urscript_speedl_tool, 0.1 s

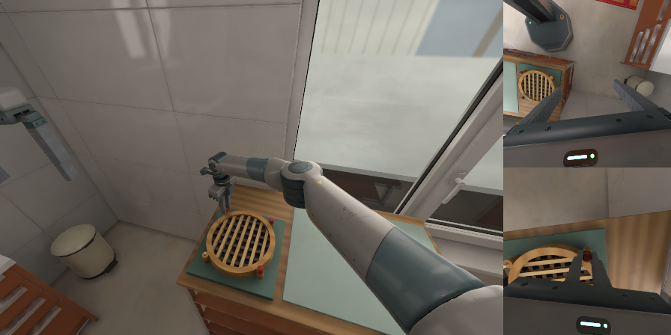R -118 656 569, 0 100 0, 51 0 86, 21. L -451 240 300, 0 100 0, -100 0 -7, 128. Base. Camera 739, 0 59 81, 100 0 0

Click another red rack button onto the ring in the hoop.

speedl(in_tool([-0.002, -0.003, -0.003, 0.00, 0.00, 0.00]), a=5) # right
rq_move(184) # right
speedl(in_tool([0.005, 0.001, -0.001, 0.00, 0.00, 0.00]), a=5) # left
rq_move(0) # left
set_base([0.000, 0.000, 0.00])
